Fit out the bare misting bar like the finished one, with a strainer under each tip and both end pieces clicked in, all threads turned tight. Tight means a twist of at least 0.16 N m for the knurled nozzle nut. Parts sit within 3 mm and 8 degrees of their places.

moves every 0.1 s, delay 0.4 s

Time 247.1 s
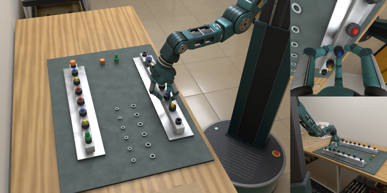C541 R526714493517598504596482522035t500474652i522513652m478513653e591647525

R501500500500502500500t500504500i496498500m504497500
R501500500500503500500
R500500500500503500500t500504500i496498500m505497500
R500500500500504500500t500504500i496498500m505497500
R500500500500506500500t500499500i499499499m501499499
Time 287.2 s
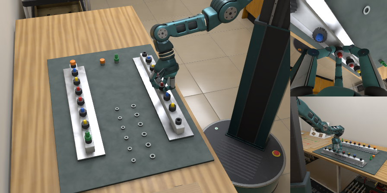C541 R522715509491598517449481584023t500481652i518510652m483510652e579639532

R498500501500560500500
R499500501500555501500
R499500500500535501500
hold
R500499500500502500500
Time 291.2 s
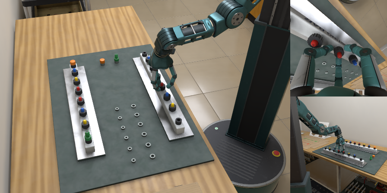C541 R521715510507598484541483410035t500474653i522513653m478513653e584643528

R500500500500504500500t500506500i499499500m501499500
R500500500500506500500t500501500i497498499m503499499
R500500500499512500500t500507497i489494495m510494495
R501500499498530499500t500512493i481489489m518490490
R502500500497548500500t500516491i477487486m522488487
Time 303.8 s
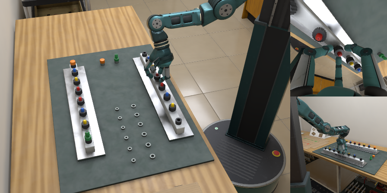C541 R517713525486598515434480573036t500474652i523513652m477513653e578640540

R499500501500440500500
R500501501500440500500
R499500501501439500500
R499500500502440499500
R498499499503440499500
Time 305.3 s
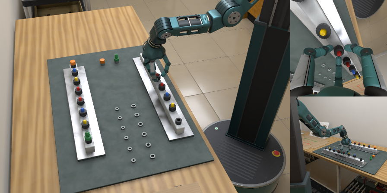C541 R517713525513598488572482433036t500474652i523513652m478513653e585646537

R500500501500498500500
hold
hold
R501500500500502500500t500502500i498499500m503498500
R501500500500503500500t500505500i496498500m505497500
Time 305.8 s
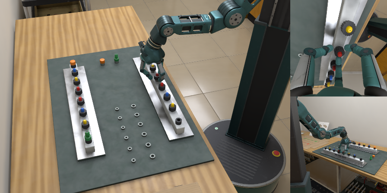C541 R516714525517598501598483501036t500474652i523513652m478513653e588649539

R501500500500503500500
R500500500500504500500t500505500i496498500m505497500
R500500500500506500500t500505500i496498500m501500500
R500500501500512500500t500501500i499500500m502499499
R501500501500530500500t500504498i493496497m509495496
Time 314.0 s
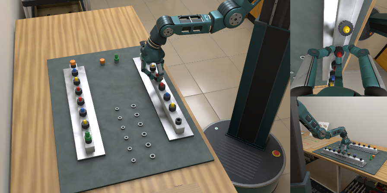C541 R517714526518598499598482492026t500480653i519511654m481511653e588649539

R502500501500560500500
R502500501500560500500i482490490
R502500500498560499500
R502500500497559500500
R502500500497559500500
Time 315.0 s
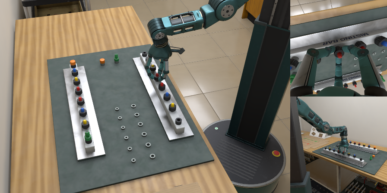C541 R517715526489598482451479415023t500481652i517510652m483510653e578639536

R500500497500559500500
R499500498499560500500
R498500498499560500500
R498500498498560499500
R498500499497560498500
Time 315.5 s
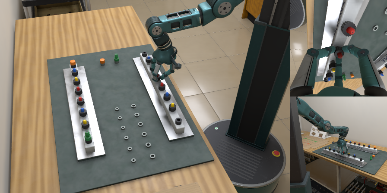C541 R518715525478598502403478505023t500481652i517510652m483510653e575636538

R498500499497559499500
R498500500498559500500
R498500500499560500500
R498500500500560500500
R498500501500559501500
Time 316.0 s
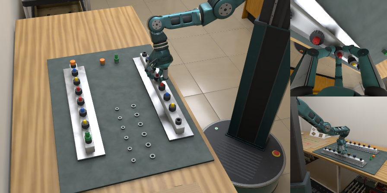C541 R517715525493598517460481590023t500481652i517510652m483510653e577639541

R499500501500559501500
R499500501500556500500
R499500500500535500500
R499500500500513501500
hold
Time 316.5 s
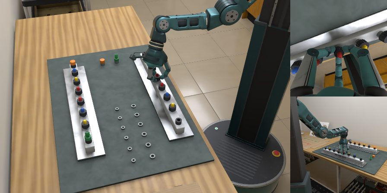C541 R517715525511598513562482577023t500481652i517510652m483510653e585647542

hold
R500499499501501500500t500510496i486493493m515492493
Rt500503499i495497498m505497498
R500499500500498499500t500499500i501500500m499500500
R500499500500490499500t500499500m499501500
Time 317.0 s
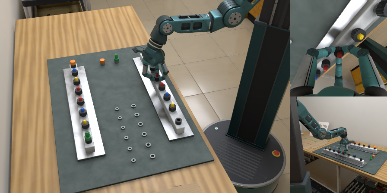C541 R517715525515599507588483544023t500481652i517510652m483510653e588649541

R501499499500472499500t500498500i501501500m499501500
R502499499500455500500t500498499i502501499m499501499
R502499499499446500500t500496499i503502499m497502499
R502500499499444500500
R501499500500444500500t500498500
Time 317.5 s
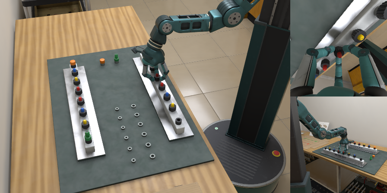C541 R517715525515598510583482552027t500479652i519511653m481511653e588648541

R501500500500444500500t500499501
R501499500501445500500
R502499500502445500500
R502500500503444501500
R502500501502444502500
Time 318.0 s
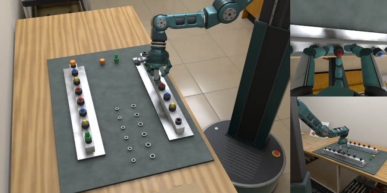C541 R517714525500598518502482598034t500475651i522513652m478513652e583645542

R501500501501445501500
R501500501501445501500
R500499501500445501500
R500500502500445500500t500499500
R499500502500445499500
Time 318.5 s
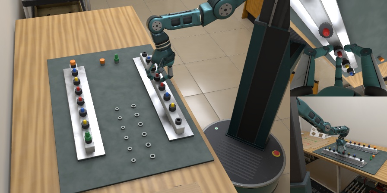C541 R518714525481598512418478553035t500474652i522513652m478513652e577639540

R499500501500444499500
R499500501501444500500
R499500500501445500500
R499501500502445499500
R499501500503445499500
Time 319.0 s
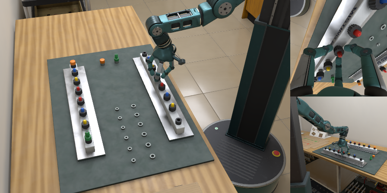C541 R517714526480597490412478458035t500474652i522513652m478513652e576637538

R499501499503444500500
R499501499503448500500
R500501500502467500500
hold
hold
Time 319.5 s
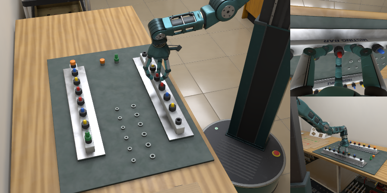C541 R517715526496598480480480404035t500474652i522513652m478513652e578639536

hold
hold
R499500500500501500500t500502500i498499500m502499500
R499500500500503500500t500504500i496498500m504498500
R499500500500504500500
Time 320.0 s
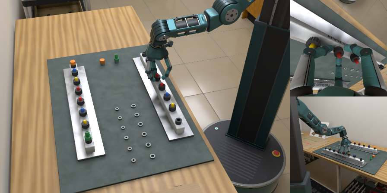C541 R517715526505598484528483406035t500474652i522513652m478513652e582642535

R500500500499504500500t500504500i496498500m504498500
R500500500499506500500t500504500i501500500m504498500
R500500501500512500500t500504500m504498500
R501500500499530500500t500504498i492495497m507496497
R502501500497548500500t500508496i484491493m512493493
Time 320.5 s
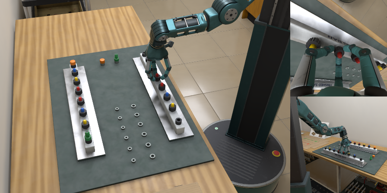C541 R517715526504599483524483405028t500478652i520511652m481511652e581642535

R503500500497557500500
R503500499497560501500t500510496i485492493m512493493
R502499499498560501500t500511495i484491492m515492492
R501499498499560500500t500513494i482490491m517491491
R501499497500560500500t500514493i480489489m518490489
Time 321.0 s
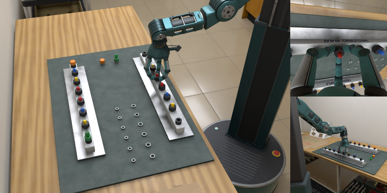C541 R517715526496598481483480404024t500480652i519511652m483510652e578639536

R500499497500560500500m518490489
R499499497500560500500
R499499497500560500500m519490489
R498499498499560500500
R497499498498560499500
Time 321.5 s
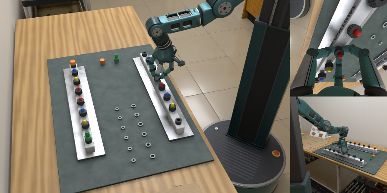C541 R518715526478597496404478482023t500481651i518510652m483510652e575636537

R497499499497560499500
R497499499497560499500
R497499500498560500500
R497499500499560500500
R498499501500560501500
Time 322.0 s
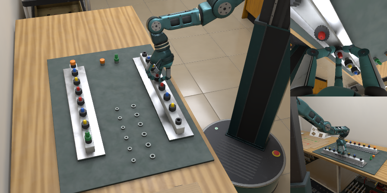C541 R517715525489598516441480578023t500481651i518510652m483510652e576638540

R498500501501560501500
R500500501500561500500i484490491m522488487
R500500501500557500500
R500500499500536501500
R500500499501514501500
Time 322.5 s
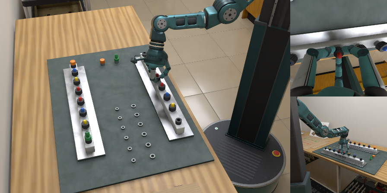C541 R517715525508598516543482589023t500481651i516509651m482511653e583645542

hold
hold
R500500499500502499500t500509496i487493493m517490491
R500500500500504500500t500503499i495498498m506497498
R500500500500502500500t500499500i501500500m499500500
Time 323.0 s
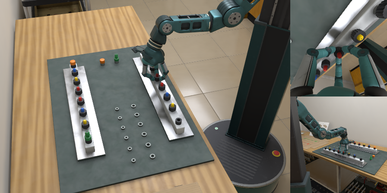C541 R516715526515599508588483545022t500482651i516509652m481511652e588649541

R500500500500498500500t500499500m499501500
R501501499500495499500t500498500i501501500m499501500
R501500499500490500500t500498500i501501500m499501500
R501493499500473500500t500495500i504503499m496502499
R502486500500457499500t500495501i505503500
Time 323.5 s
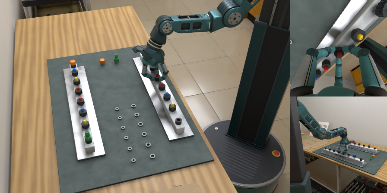C541 R516715525515599508588483544026t500480651i518510652m480512653e588649541

R501479499500449500500t500495501
R501477500500447500500
R498483501500447500500
R496491502500448499500t500499500
R494497503501448499500
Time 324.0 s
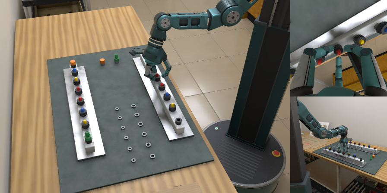C541 R517712525512598513565482573034t500476651i522513652m477513652e586648542

R493499504502448500500
R492500506502448501500
R492500507502449502500
R493499509502450502500
R493499510501449501500
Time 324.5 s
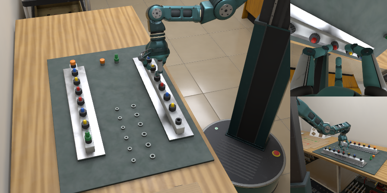C541 R515705526496598518476482595039t500473652i524514652m476514652e579641542

R493500511500449500500
R495500512500449500500
R497500512500449500500
R498500512500449500500
R500499512500449500500
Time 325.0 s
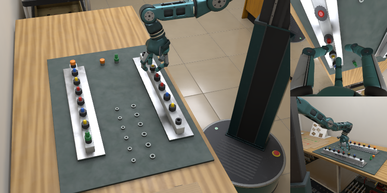C541 R511705530479597508410477537039t500473652i524514652m476514652e571631541

R502499511501449500500
R503500510502449499500
R504500509502449498500
R504500507503449499500
R504501506503449500500
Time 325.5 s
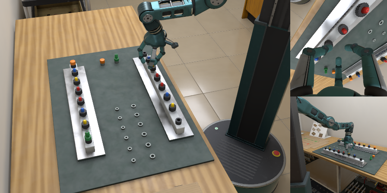C541 R509705536481597488417477449039t500473652i524514652m476514652e569629542

R504501504502448500500
R504502503501448500500
R502507501501447500500
R500512500500447500500
R499515499500447500500
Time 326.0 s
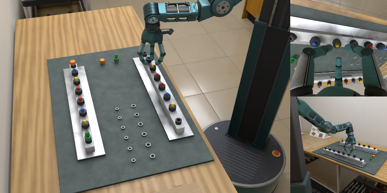C541 R511705541500598482502482402039t500473652i524514652m476514652e576638543

R499516499500448501500
R500513499500454501500
R500509499500462501500
R500504500500477500500
hold
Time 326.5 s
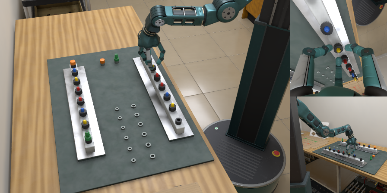C541 R512710541516598491583482447039t500473652i524514652m476514652e583645544

hold
hold
R501500500500502500500t500504500i496498500m504498500
R501500500500503500500
R500500500500504500500t500504500i496498500
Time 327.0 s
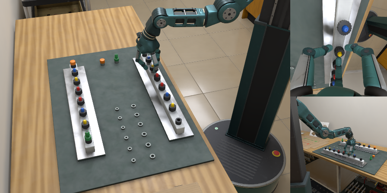C541 R512713541518598498598482489039t500473652i524514652m476514652e584646546

R500500500500504500500t500504500i496498500m504498500
R500500500500503500500t500504500i496498500m504498500
R500500500500504500500t500504500i496498500m504498500
R500500500500506500500t500504500i501500500m499500500
R500500500500511500500t500502499i496498498m504498498
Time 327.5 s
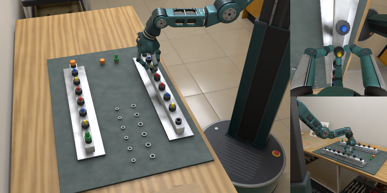C541 R512713542518598498597482485031t500476652i521512652m479512652e585647546

R501501501500529500500t500506497i489494495m511494495
R502501501500548500500t500511494i482490491m517490491
R502500501500558500500t500513494i481489490m518490491
R502500501500560500500
R502500500500560500500
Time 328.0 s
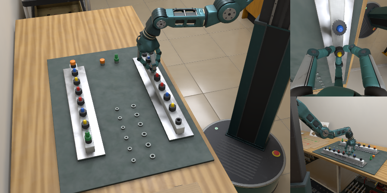C541 R512713542517598495594482469026t500481652i519511652m481511652e584646546

R502500500500559499500i483490491
R501500499499559500500
R501500499497559500500
R502500499497559501500
R501500498498559502500
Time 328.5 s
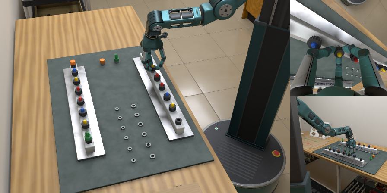C541 R513714542503598482519482404023t500481652i518510652m482510652e579642543

R501500497498560501500
R500500497499560501500
R499500497499559500500
R498500497499559500500
R498500497500559501500
